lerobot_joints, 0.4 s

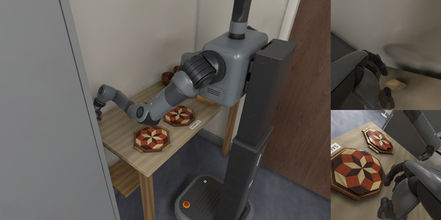R joints 24 66 -51 127 77 -50 -32, 408 -110 94, 0 1 -100, 8 100 1, 13, tips 17 26 108, 26 67 109, 6 44 75, -13 40 67. L joints 30 25 -27 62 -1 -70 78, 671 347 27, 0 1 -100, -63 -78 -1, 14, tips 17 -25 108, 26 -68 109, 6 -44 74, -13 -40 67. Torso joints 752. Base. Camera -315 878 868, 52 -62 -59, -77 -64 -1
{"right_j1.pos": 24.3, "right_j2.pos": 65.5, "right_j3.pos": -51.1, "right_j4.pos": 127.1, "right_j5.pos": 76.6, "right_j6.pos": -50.5, "right_j7.pos": -32.3, "right_grip.pos": 13, "right_thumb_x.pos": 17.0, "right_thumb_y.pos": 25.8, "right_thumb_z.pos": 108.0, "right_index_x.pos": 25.7, "right_index_y.pos": 66.5, "right_index_z.pos": 109.0, "right_middle_x.pos": 5.6, "right_middle_y.pos": 43.9, "right_middle_z.pos": 74.8, "right_ring_x.pos": -13.1, "right_ring_y.pos": 39.8, "right_ring_z.pos": 66.9, "left_j1.pos": 30.3, "left_j2.pos": 24.9, "left_j3.pos": -27.3, "left_j4.pos": 61.7, "left_j5.pos": -1.2, "left_j6.pos": -70.3, "left_j7.pos": 78.3, "left_grip.pos": 15, "left_thumb_x.pos": 17.2, "left_thumb_y.pos": -25.2, "left_thumb_z.pos": 107.7, "left_index_x.pos": 25.9, "left_index_y.pos": -68.0, "left_index_z.pos": 109.3, "left_middle_x.pos": 5.6, "left_middle_y.pos": -43.8, "left_middle_z.pos": 74.5, "left_ring_x.pos": -13.1, "left_ring_y.pos": -40.0, "left_ring_z.pos": 66.6, "t1.pos": 752.2, "forward.pos": 0.0, "left.pos": 0.0, "turn_left.pos": 0.0}

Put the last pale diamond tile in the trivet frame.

{"right_j1.pos": 24.3, "right_j2.pos": 65.5, "right_j3.pos": -51.1, "right_j4.pos": 127.1, "right_j5.pos": 76.6, "right_j6.pos": -50.5, "right_j7.pos": -32.3, "right_grip.pos": 13, "right_thumb_x.pos": 16.9, "right_thumb_y.pos": 26.0, "right_thumb_z.pos": 108.0, "right_index_x.pos": 25.4, "right_index_y.pos": 66.0, "right_index_z.pos": 109.0, "right_middle_x.pos": 5.6, "right_middle_y.pos": 43.9, "right_middle_z.pos": 74.9, "right_ring_x.pos": -13.3, "right_ring_y.pos": 39.8, "right_ring_z.pos": 66.2, "left_j1.pos": 31.2, "left_j2.pos": 23.5, "left_j3.pos": -28.2, "left_j4.pos": 57.4, "left_j5.pos": -1.9, "left_j6.pos": -67.7, "left_j7.pos": 79.9, "left_grip.pos": 15, "left_thumb_x.pos": 17.3, "left_thumb_y.pos": -25.0, "left_thumb_z.pos": 107.7, "left_index_x.pos": 25.8, "left_index_y.pos": -68.0, "left_index_z.pos": 109.2, "left_middle_x.pos": 5.6, "left_middle_y.pos": -43.8, "left_middle_z.pos": 74.6, "left_ring_x.pos": -13.1, "left_ring_y.pos": -40.0, "left_ring_z.pos": 66.7, "t1.pos": 752.2, "forward.pos": 0.0, "left.pos": 0.0, "turn_left.pos": 0.0}
